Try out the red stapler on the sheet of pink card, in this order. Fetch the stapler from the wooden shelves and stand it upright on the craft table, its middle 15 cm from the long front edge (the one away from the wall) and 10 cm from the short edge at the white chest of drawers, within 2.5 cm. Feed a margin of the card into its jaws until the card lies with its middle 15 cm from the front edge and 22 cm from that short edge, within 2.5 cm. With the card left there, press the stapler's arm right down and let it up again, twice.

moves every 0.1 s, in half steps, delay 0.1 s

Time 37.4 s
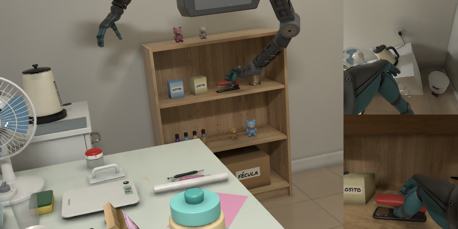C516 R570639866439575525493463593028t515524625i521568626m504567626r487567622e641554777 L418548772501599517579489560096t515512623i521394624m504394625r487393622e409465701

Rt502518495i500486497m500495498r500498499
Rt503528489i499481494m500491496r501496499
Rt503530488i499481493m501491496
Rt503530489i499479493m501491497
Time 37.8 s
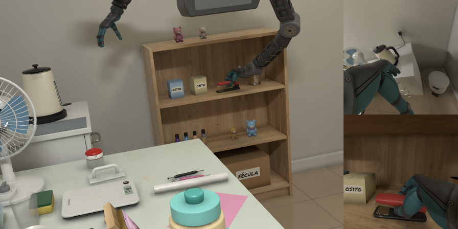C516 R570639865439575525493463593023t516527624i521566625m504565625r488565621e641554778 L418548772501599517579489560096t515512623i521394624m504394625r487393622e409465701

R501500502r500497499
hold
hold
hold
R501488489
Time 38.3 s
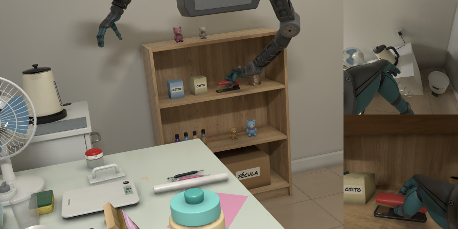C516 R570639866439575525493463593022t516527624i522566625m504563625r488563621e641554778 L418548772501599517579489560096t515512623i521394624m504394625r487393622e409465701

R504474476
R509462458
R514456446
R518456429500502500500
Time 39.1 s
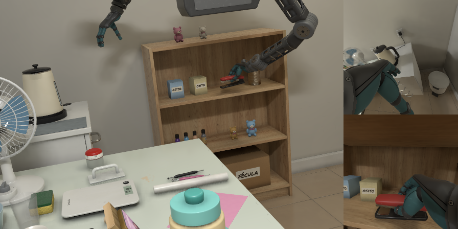C516 R574627845439575525493464593022t515527624i522566625m504563625r488562621e653555750 L418548772501599517579489560096t515512623i521394624m504394625r487393622e409465701

R520456393500508500500
R520452397500512500500
R520450407500514500500
R518458431500512500500
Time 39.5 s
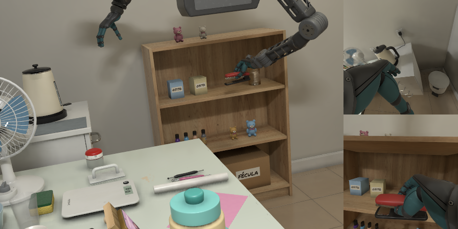C516 R578618823441575528497464593022t515528624i522566626m504563625r488562621e650553719 L418548771501599517579489560096t515512623i521394624m504394625r487393622e409465701

R512470453502510499500
R507484479
R502494493500502500500
hold
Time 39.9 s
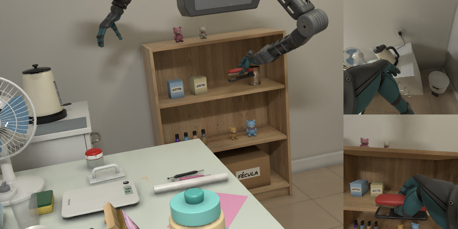C516 R581611813443575533504463593022t515528624i522566626m504563625r488562621e644547702 L418548772501599517579489560096t515512623i521394624m504394625r487393622e409465701

hold
hold
Rt506530489i498479493m500495498 B499500502
B498500506
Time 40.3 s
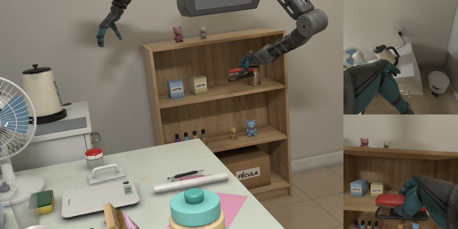C516 R581611813443575532504463593022t515528624i522566626m504563625r488562621e643548701 L418548772501599517579489560096t515512623i521394624m504394625r487393622e409465701

B495500513
B491500521
B488500529
B485501536
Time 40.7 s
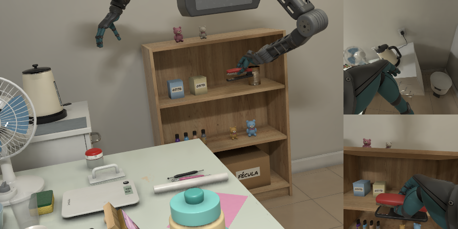C516 R579611812442575530501463593022t516528624i521566626m504563625r488562621e644548703 L417548766501599517577489562096t515512623i521394624m504394625r487393622e410465695

B481501542
B478501549
B474503555
B471505561
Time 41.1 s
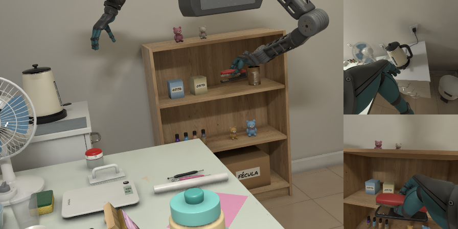C516 R569611808439575524490463592022t516528624i521566626m504563625r488562621e647548707 L414548743499599517570489571096t515512623i521394624m504394625r487393622e415465672

B468506566
R501500498 B465508572
B463511576
B460513580
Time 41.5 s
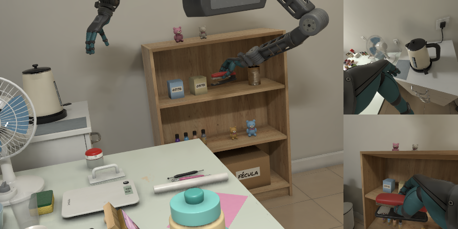C516 R554611797436576512474463589022t516528624i521566626m504563625r488562621e649548712 L414548706496599517556489582096t515512623i521394624m504394625r487393622e427464635

B459516583
B457520586
B457524588
Rt503530488i500478492 B457527590
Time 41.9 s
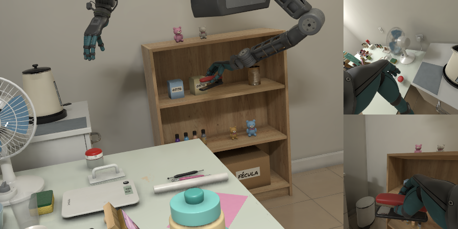C516 R535611778435576497454463581022t516528624i521566626m504563625r488562621e647548717 L420548656492599515535489593096t515512623i521394624m504394625r487393622e449464591

B459530591
B460533591
B462535591
B465537590
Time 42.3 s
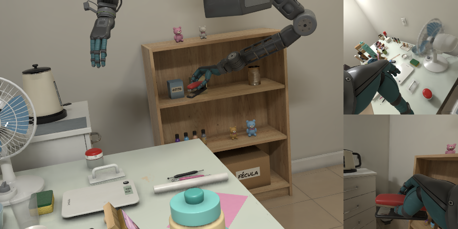C516 R516611749437575480435463566021t515528624i523566626m504563625r488562621e640548718 L435548602488599513511489599096t515512623i521394624m504394625r487393622e480464547

B469538588
B473539586
B476538584
B479537580
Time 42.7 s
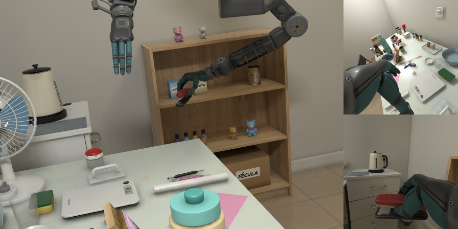C516 R500611716444575465420463548021t515528624i523566626m504563625r488562621e627548716 L457548553486599509486489598096t515512623i521394624m504394625r487393622e515464510

B483536576
Rt506530488i497478492 B487534572
B489531567
B491528561
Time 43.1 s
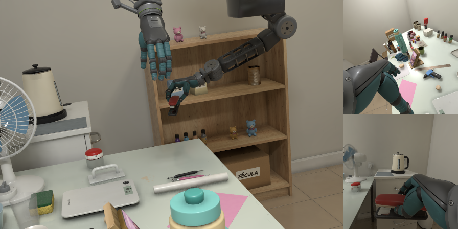C516 R489611683453575454412463530021t515528624i522566626m504563625r488562621e613548712 L483548516484599506465489593096t515512623i521394624m504394625r487393622e548464487

Rr500498500 B494526556
B496522550
B497519543
Rm501496498r500498499 B498516536
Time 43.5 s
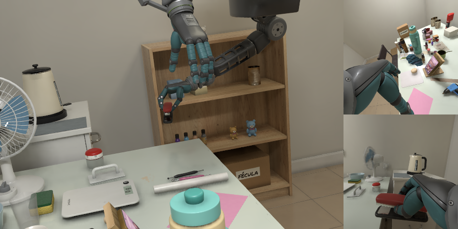C516 R483611659461575447408463515021t516528624i520566626m504562625r488561621e601548708 L504548493483599503450489586096t515512623i521394624m504394625r487393622e573464475

B499513529
B499509522
B500505514
B500502507
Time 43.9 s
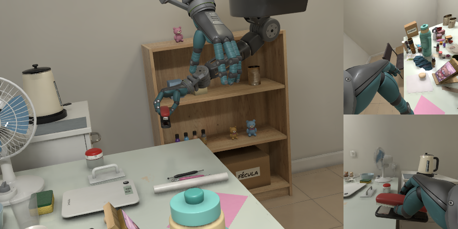C516 R480611646466575444407463507021t517528624i520566626m504562624r488560620e594548705 L516548482483599502443489581096t515512623i521394624m504394625r487393622e587465470

Rt503530488r500499500
hold
hold
hold
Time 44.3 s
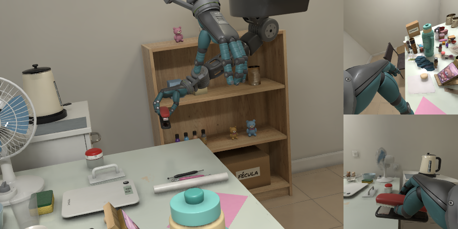C516 R480611645467575444407463506021t516528624i520566626m504562624r488560620e593548704 L518548481483599502442489581096t515512623i521394624m504394625r487393622e588465470

hold
hold
hold
Li501500500m501500500r500516501
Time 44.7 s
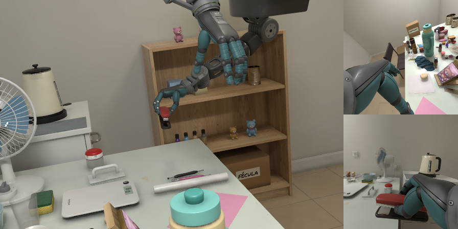C516 R480611645467575444407463506021t516528624i520566626m504562625r488560621e593548704 L518548481483599502442489581096t515512623i521394624m504394625r487393622e588465470

Li502500500r500543492
Li502500500m502500500r502562465
Lr503547448
hold
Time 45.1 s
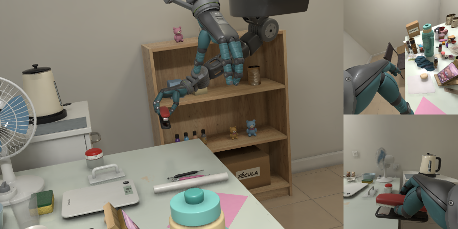C516 R480611645467575444407463506021t516528624i520566626m504562625r488560621e593548704 L518548481483599502442489581096t515512623i523395624m506394625r489451600e588465470

Lr501503481
Lr500501494
Rm500497499r500498499 Lr500499496
R500504492
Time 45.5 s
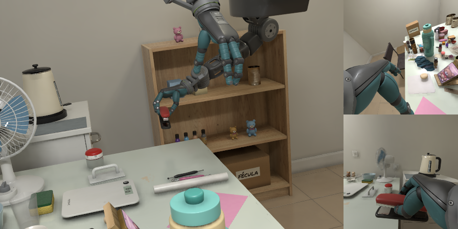C516 R480611645467575444407463506021t516528624i520566626m504562625r488560621e593548704 L518548481483599502442489581096t515512623i523394624m506394625r490461569e588465470

R500510477499498498500 Lr500499498
R502520454497494497500
R503530437495492495500
R504538424494490493500
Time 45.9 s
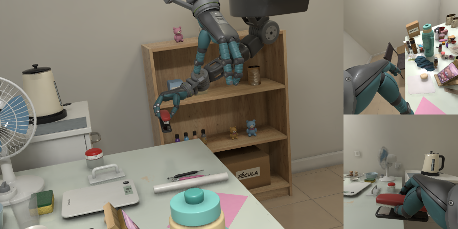C516 R481614638469575442407465504021t516528624i520566626m504562625r487560620e592550701 L518548481483599501442489581096t515512623i523394624m506394625r490460566e588465470

R504542416494488491500
R503544420496490493500
R499546436496492495500
R497546459
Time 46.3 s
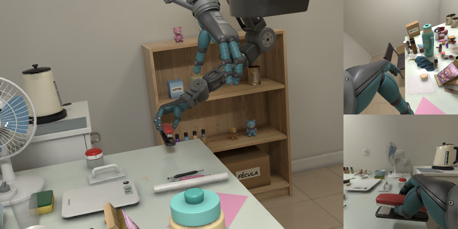C516 R481623622477574437405469499021t516528624i520566626m504562625r487560620e587557694 L518548481483599501442489581096t515512623i523394624m506394625r490460566e588465470

R492548479t503529488
R494542493e420506557
R496532501e432500548
R499518504e463498525
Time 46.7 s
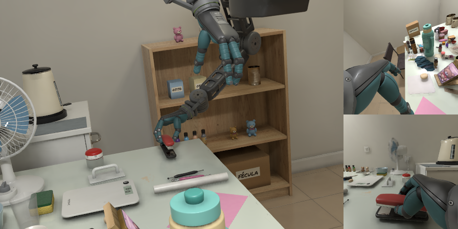C516 R481632618478574436405470498021t515528624i520566626m504562625r487560620e573560700 L518548481483599501442489581096t515512623i523394624m506394625r490460566e588465470

Re491500505
Re502500499
R500500500500498500500e503500497
hold
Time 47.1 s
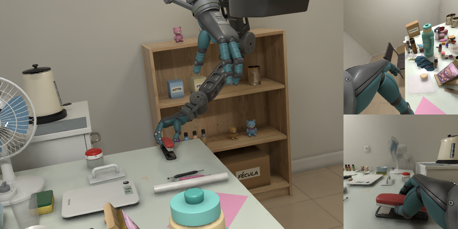C516 R481634618478574436405470498021t515528624i520566626m504563625r487560620e568560704 L518548481483599502442489581096t515512623i523394624m506394625r490460566e588465470

hold
hold
Rt502518494i500486496m500498499r500499500
Rt500503500i500498500m500499500r500499500
Rt500498500i500502500m500502500r500502500
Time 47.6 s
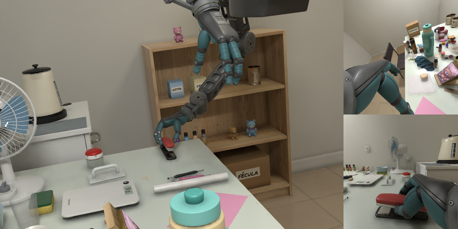C516 R481634618479574436405470497022t515528624i520566626m504563625r487560621e568559703 L518548481483599502442489581096t515512623i523394624m506394625r490460566e588465470

Rt500497500i500504500m500504500r500504500
Rt500494500i500507500m500509500r500508500
Rt500486500i500514499m500513500r500513501
Rt500490500i500509499m501516499r500512501
